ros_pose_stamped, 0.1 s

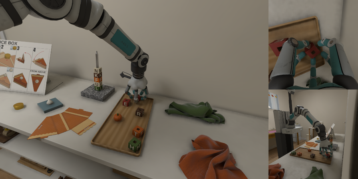R 729 -330 32, 28 2 -96, 36 -93 9, 51, tips 0 -33 147, 32 -10 147, 20 27 147, -20 27 146, -32 -10 147. Base. Camera 34 -447 431, 87 17 -45, 23 -97 7
pose: {position: {x: 0.7294, y: -0.3299, z: 0.0319}, orientation: {x: 0.972, y: 0.188, z: 0.143, w: 0.017}}
gripper: {position: 0.0509}
thumb: {thumb_x: 0.0000, thumb_y: -0.0331, thumb_z: 0.1470}
index: {index_x: 0.0323, index_y: -0.0104, index_z: 0.1468}
middle: {middle_x: 0.0197, middle_y: 0.0269, middle_z: 0.1470}
ring: {ring_x: -0.0200, ring_y: 0.0274, ring_z: 0.1465}
little: {little_x: -0.0322, little_y: -0.0104, little_z: 0.1467}
base: {forward: 0.0000, left: 0.0000, turn_left: 0.000}

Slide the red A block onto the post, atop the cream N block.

pose: {position: {x: 0.7291, y: -0.3293, z: 0.0303}, orientation: {x: 0.972, y: 0.187, z: 0.143, w: 0.017}}
gripper: {position: 0.0406}
thumb: {thumb_x: 0.0000, thumb_y: -0.0272, thumb_z: 0.1470}
index: {index_x: 0.0281, index_y: -0.0088, index_z: 0.1468}
middle: {middle_x: 0.0164, middle_y: 0.0227, middle_z: 0.1470}
ring: {ring_x: -0.0173, ring_y: 0.0238, ring_z: 0.1465}
little: {little_x: -0.0281, little_y: -0.0088, little_z: 0.1467}
base: {forward: -0.0001, left: -0.0001, turn_left: 0.000}
